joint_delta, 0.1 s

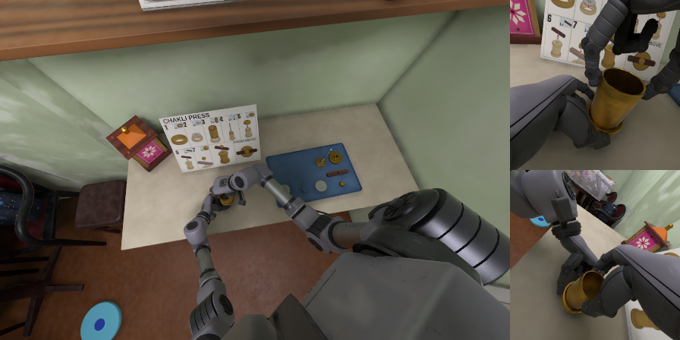R joints 0 -1 87 -153 62 128, 440 -74 94, 0 0 -100, 71 70 0, 54, tips 13 11 124, 24 81 125, 5 81 125, -12 41 58, -27 39 53. L joints 12 -9 36 -113 39 132, 445 -59 12, -22 -68 -69, -97 24 8, 43, tips 15 -8 125, 24 -85 126, 5 -45 63, -12 -43 55, -28 -40 51. Torso joints 626. Base. Camera 201 -38 913, 26 -25 -93, -68 -73 0

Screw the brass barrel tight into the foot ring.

R485490520463475561501t501500500i500501500m500501500r500499500l500500501 L499500501500499500485t506463493i497537491m500501500r500500500l500500500 B500500500
